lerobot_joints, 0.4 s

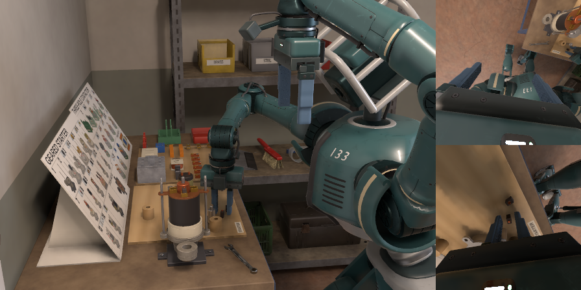R joints 109 64 -109 134 -86 83 -3, 326 -233 30, 0 -1 -100, -94 33 -1, 27. L joints 170 37 -117 93 -27 114 -125, 263 188 417, 0 0 -100, 0 -100 0, 110. Torso joints 256. Base. Camera 502 987 625, -13 -94 -32, -99 14 -1
{"right_j1.pos": 108.8, "right_j2.pos": 64.3, "right_j3.pos": -109.3, "right_j4.pos": 134.0, "right_j5.pos": -86.1, "right_j6.pos": 83.1, "right_j7.pos": -2.8, "right_grip.pos": 25, "left_j1.pos": 170.3, "left_j2.pos": 36.9, "left_j3.pos": -116.5, "left_j4.pos": 92.9, "left_j5.pos": -27.0, "left_j6.pos": 114.2, "left_j7.pos": -125.0, "left_grip.pos": 100, "t1.pos": 256.0, "forward.pos": 0.0, "left.pos": 0.0, "turn_left.pos": 0.0}

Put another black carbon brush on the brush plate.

{"right_j1.pos": 108.7, "right_j2.pos": 64.3, "right_j3.pos": -109.3, "right_j4.pos": 134.0, "right_j5.pos": -86.1, "right_j6.pos": 83.1, "right_j7.pos": -2.8, "right_grip.pos": 6, "left_j1.pos": 170.3, "left_j2.pos": 36.9, "left_j3.pos": -116.5, "left_j4.pos": 92.9, "left_j5.pos": -27.0, "left_j6.pos": 114.2, "left_j7.pos": -125.0, "left_grip.pos": 100, "t1.pos": 256.0, "forward.pos": -0.2, "left.pos": -0.1, "turn_left.pos": 0.0}
